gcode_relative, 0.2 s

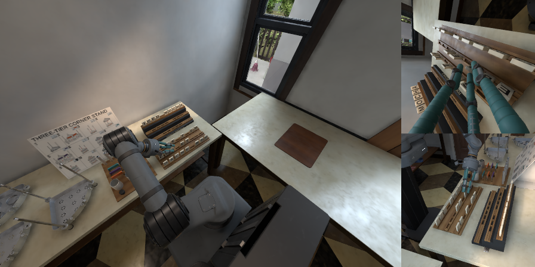R 525 -70 59, -2 -72 -70, -86 37 -36, 26. Base. Camera -2 118 825, 49 -42 -76, -65 -76 0

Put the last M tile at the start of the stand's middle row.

G91 G1 X0.1 Y-0.3 Z0.1 A0.0 B0.0 C0.0 S9.0
